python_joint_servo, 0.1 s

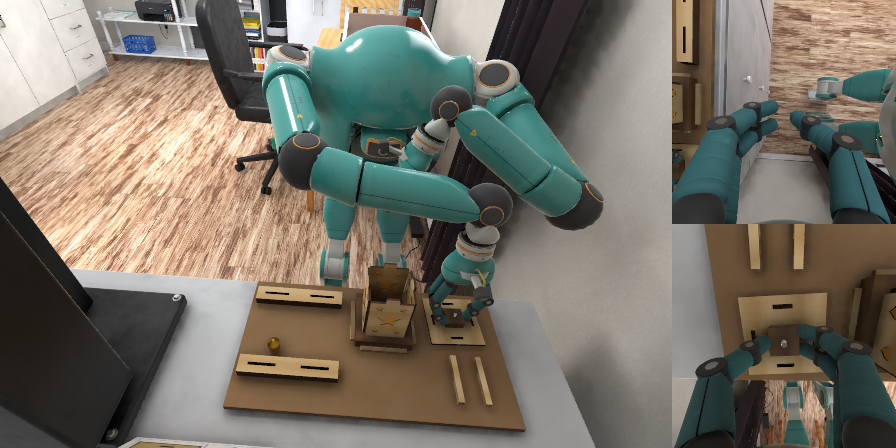R joints 113 16 -76 74 -106 85 -9, 519 134 39, 20 1 -98, 3 -100 -1, 28, tips 0 -23 145, 12 22 146, -12 23 146. L joints 88 41 -42 144 82 -98 112, 296 4 130, 3 -37 -93, -100 0 -3, 12, tips 0 15 146, 12 -14 147, -12 -14 147. Torso joints 375. Camera 895 -103 600, -74 0 -68, -4 100 4
right.servo_j([1.978, 0.275, -1.329, 1.291, -1.853, 1.483, -0.153])
right.gripper.move(0.028)
right.move_thumb(0.000, -0.023, 0.145)
right.move_index(0.012, 0.022, 0.146)
right.move_middle(-0.012, 0.023, 0.146)
left.servo_j([1.537, 0.715, -0.740, 2.505, 1.436, -1.716, 1.962])
left.gripper.move(0.012)
left.move_thumb(0.000, 0.015, 0.146)
left.move_index(0.012, -0.014, 0.147)
left.move_middle(-0.012, -0.014, 0.147)
torso.move(0.375)

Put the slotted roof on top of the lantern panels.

right.servo_j([1.992, 0.281, -1.320, 1.296, -1.841, 1.496, -0.154])
right.gripper.move(0.013)
right.move_thumb(0.000, -0.002, 0.137)
right.move_index(0.012, 0.005, 0.140)
right.move_middle(-0.012, 0.007, 0.141)
left.gripper.move(0.013)
left.move_index(0.012, -0.015, 0.147)
